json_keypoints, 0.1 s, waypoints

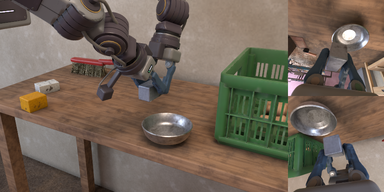R 451 138 133, 8 68 -73, -99 11 0, 42. L 454 163 121, -4 -37 -93, 99 -11 0, 31. Camera 741 -399 353, -46 80 -38, 87 49 -1
{"right": {"points": [441.8, 57.0, 220.7, 481.9, 134.5, 132.8, 420.4, 141.5, 132.7]}, "left": {"points": [458.9, 207.9, 232.7, 479.4, 160.4, 121.5, 428.6, 165.8, 121.5]}}

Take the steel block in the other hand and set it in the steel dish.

{"right": {"points": [443.2, 56.8, 220.8, 461.5, 137.3, 133.1, 441.6, 139.4, 133.2]}, "left": {"points": [458.6, 208.2, 234.5, 464.5, 162.5, 123.3, 444.6, 164.5, 123.2]}}
